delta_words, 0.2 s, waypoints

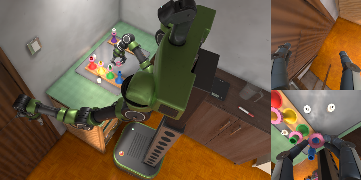R -23 1164 987, 0 100 1, 88 0 47, 40, tips 0 -29 145, 12 28 147, -12 28 147. L -551 1180 498, -47 88 9, 86 48 -17, 126, tips 0 75 145, 12 -74 147, -12 -74 147. Base. Camera 1325, 8 84 54, 100 -9 0

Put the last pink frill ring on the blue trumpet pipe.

R right 9 up 18 near 53 tipnear 1 ccw 2 close 15t500504499i500497499m500496499 L right 0 tipaway 0 B500500500
